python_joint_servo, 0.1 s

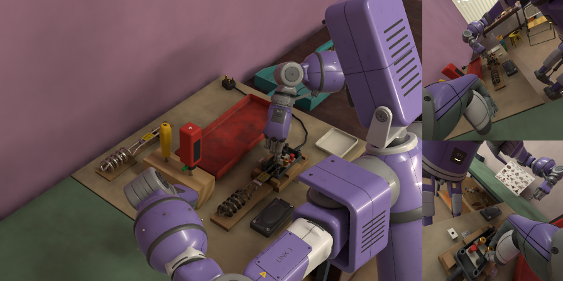R joints 111 38 -84 99 117 -74 -67, 433 -46 905, -1 1 -100, -54 84 1, 2, tips 15 34 124, 16 59 125, 6 44 64, -10 42 56. L joints 109 106 -73 119 126 -73 -59, 329 359 982, 0 0 -100, -36 93 0, 0, tips 21 -44 80, 17 -46 124, 6 -44 75, -10 -40 66. Torso joints 374. Base. Camera -335 856 1926, 58 -50 -64, -64 -77 2
right.servo_j([1.942, 0.672, -1.474, 1.730, 2.046, -1.296, -1.165])
right.gripper.move(0.002)
right.move_thumb(0.015, 0.034, 0.124)
right.move_index(0.016, 0.059, 0.125)
right.move_middle(0.006, 0.044, 0.064)
right.move_ring(-0.010, 0.042, 0.056)
left.servo_j([1.906, 1.851, -1.280, 2.076, 2.207, -1.275, -1.028])
left.gripper.move(0.000)
left.move_thumb(0.021, -0.044, 0.080)
left.move_index(0.017, -0.046, 0.124)
left.move_middle(0.006, -0.044, 0.075)
left.move_ring(-0.010, -0.040, 0.066)
torso.move(0.374)
base.move(0.000, 0.000, 0.000)

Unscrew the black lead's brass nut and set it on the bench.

right.servo_j([1.946, 0.672, -1.473, 1.733, 2.043, -1.295, -1.157])
right.gripper.move(0.000)
right.move_thumb(0.016, 0.045, 0.120)
right.move_index(0.018, 0.046, 0.121)
right.move_middle(0.006, 0.044, 0.063)
right.move_ring(-0.010, 0.043, 0.055)
left.servo_j([1.906, 1.851, -1.280, 2.075, 2.208, -1.275, -1.030])
left.move_index(0.017, -0.047, 0.125)
left.move_ring(-0.010, -0.040, 0.067)
